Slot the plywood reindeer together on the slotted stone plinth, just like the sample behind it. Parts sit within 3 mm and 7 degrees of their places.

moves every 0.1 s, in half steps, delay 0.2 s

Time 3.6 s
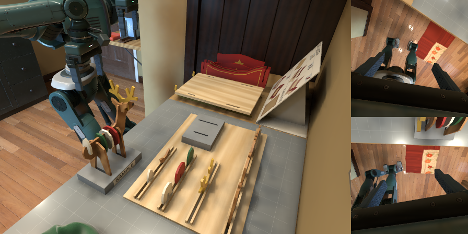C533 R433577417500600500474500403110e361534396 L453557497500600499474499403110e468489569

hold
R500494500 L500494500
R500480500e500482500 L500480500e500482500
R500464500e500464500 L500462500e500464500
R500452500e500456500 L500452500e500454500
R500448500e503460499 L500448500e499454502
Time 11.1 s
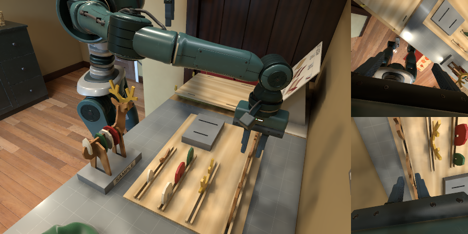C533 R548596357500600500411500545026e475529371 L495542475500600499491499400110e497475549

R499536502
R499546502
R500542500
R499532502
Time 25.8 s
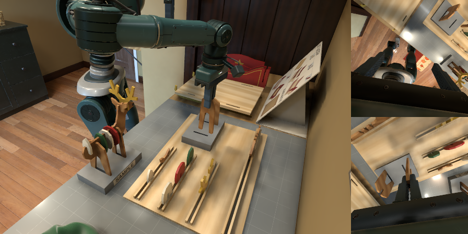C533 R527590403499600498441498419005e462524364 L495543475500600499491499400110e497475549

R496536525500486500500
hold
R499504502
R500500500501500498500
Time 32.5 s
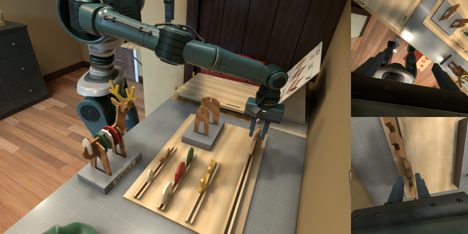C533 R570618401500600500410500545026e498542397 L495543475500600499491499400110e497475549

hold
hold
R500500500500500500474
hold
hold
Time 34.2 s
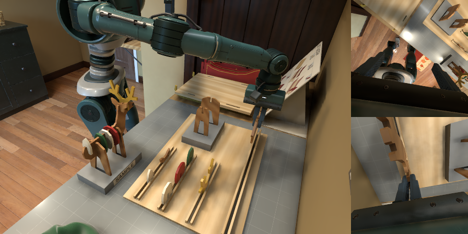C533 R567605403500600498410501544005e495533389 L495542475500600499491499400110e497475549

R419440540
R419438540
R420438538
R419446540
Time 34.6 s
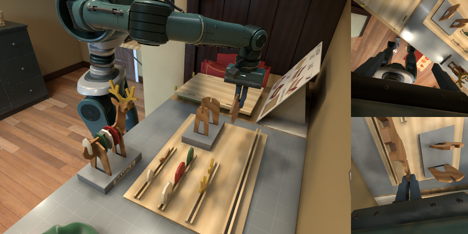C533 R551592411500600499410501544005e484523378 L495543475500600499491499400110e497474549

R417462541e463480477
R432490533501500503500e472486484
R459518519e487502491
R482528509
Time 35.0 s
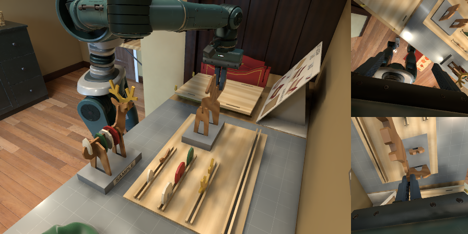C533 R534581419501600498410501544005e475519372 L495543475500600499491499400110e497474549

R495518502
hold
hold
hold
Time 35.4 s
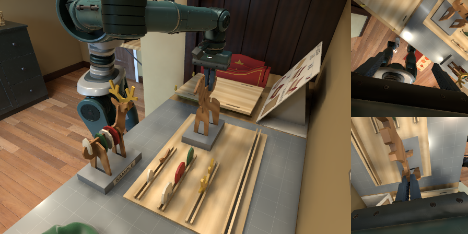C533 R529584421500600499410500544005e473519371 L495543475500600499491499400110e497474549

R503504499
R505508498
R504514497
R501520498
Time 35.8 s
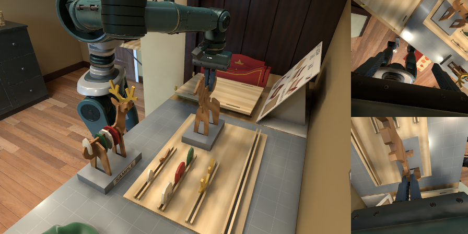C533 R529585421500600499410500544005e473519371 L495543475500600499491499400110e497474549

R498526499
R500526500
R500526500
R500524500
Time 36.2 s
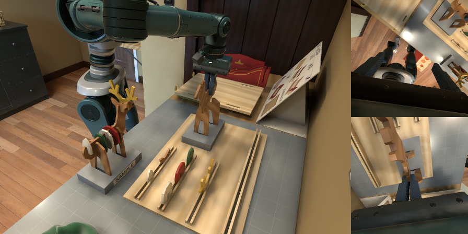C533 R529589421499600499410500544005e474521371 L495543475500600499491499400110e497474549

R500526500
R500526500
R500526500
R500524500
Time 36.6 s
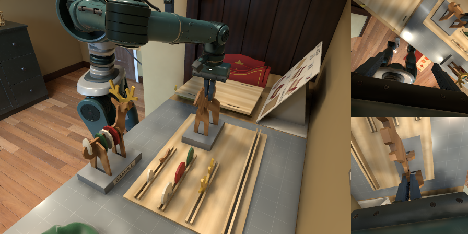C533 R530594421500600499410500544005e475523371 L495543475500600499491499400110e497474549

R500518500
R500512500
R500506500
hold
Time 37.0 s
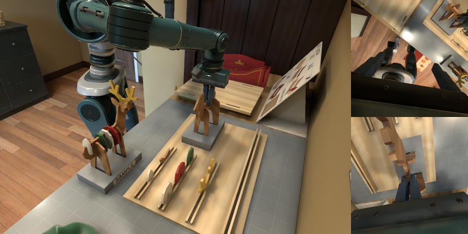C533 R530599421500600499410500544005e475525371 L495543475500600499491499400110e497474549

hold
R500502500502502501510
R500502500502502501507
hold
hold
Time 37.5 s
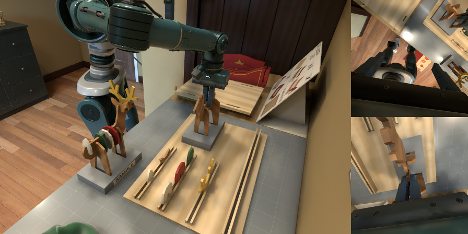C533 R530600421499600499411500545006e476525372 L495543475500600499491499400110e497474549

R500490500
R500472500
R499448497501500498500
R497422492504500497500e477472488
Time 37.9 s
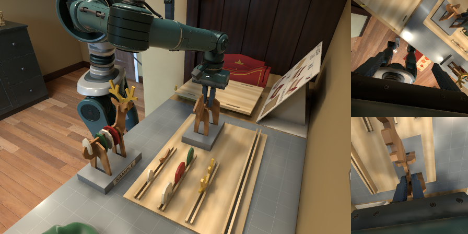C533 R530599421499600499411500545012e475525371 L495543475500600499491499400110e497474549

R492406480507500495500e457468478
R485404463509500496500e441478470
R475416443512500495500e425488467
R468432426512500495500e414500466
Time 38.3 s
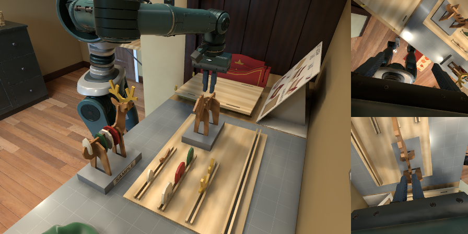C533 R528582418502600503411501545012e470520369 L495543475500600499491499400110e497474549

R463454414512500495500
R460472406511500496500
R461498404511500496514
R463524409511500496500
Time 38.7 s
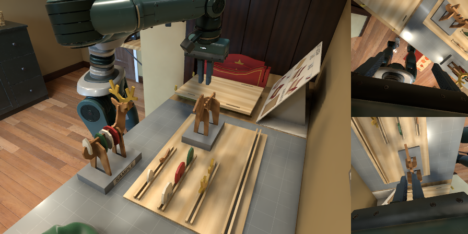C533 R521569402506599512411500545012e453521362 L495542475500600499491499400110e497475549

R466554422509500496500
R473578439510500494500
R481594457510502494500
R488602471512502495500
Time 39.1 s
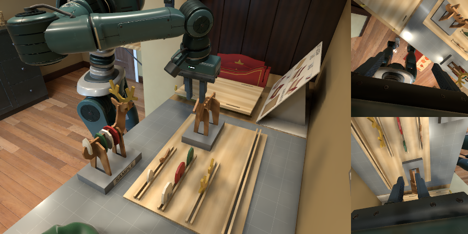C533 R513576384509598519411499545026e436528358 L495542475500600499491499400110e497475549

R491606482512500495500
R494606490510500494500
R496592494507502495500
R499570497
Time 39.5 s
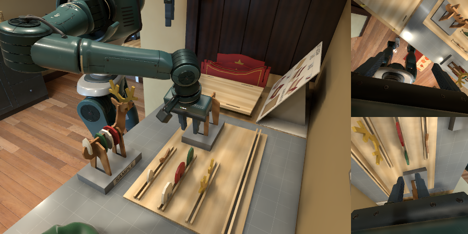C533 R511598378513595528411499545026e429531358 L495542475500600499491499400110e497475549

R500544500503500499500
hold
hold
R500498500
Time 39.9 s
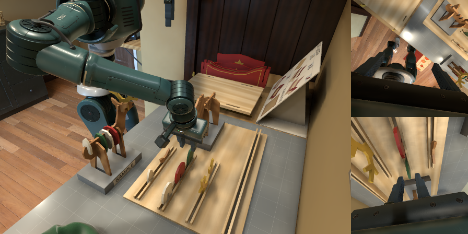C533 R511611378514594531411499545026e432532358 L495543475500600499491499400110e497475549

hold
R501510498498500499500
R504528497496500498500
R504540497
R501544498e521498499
